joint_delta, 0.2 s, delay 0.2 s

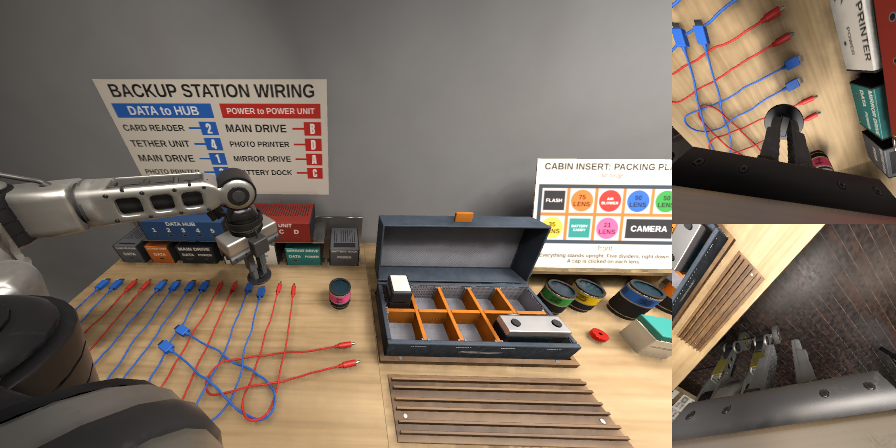R joints 84 80 -60 120 102 -111 42, 330 -351 272, 0 0 -100, 0 -100 0, 22. L joints 74 88 -81 119 86 -84 112, 334 391 124, 0 0 -100, 99 -15 0, 11. Torso joints 466. Base. Head 31 34. Camera 115 46 507, 70 43 -57, 52 -85 0

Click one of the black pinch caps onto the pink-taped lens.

R500500500499501499500500 L520314502449481462626489 E499500
